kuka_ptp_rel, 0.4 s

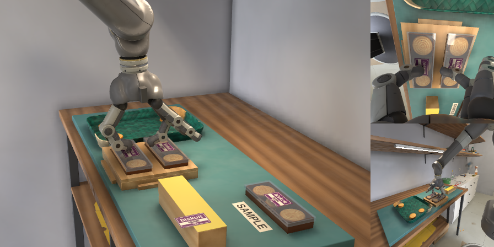R joints -1 16 6 116 -17 53 -3, 534 50 71, 5 0 -100, 100 -4 4, 34, tips 0 -30 157, 30 119 162, 0 27 160, -30 125 157. Torso joints 682. Base. Camera 225 -897 467, 38 86 -33, 91 -40 0

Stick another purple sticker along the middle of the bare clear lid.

PTP_REL {A1 -0.05, A2 0.86, A3 -0.05, A4 0.19, A5 0.21, A6 -1.19, A7 0.45}
GRIP(33.9)
SET_index({index_x 0.0, index_y -1.3, index_z 1.2})
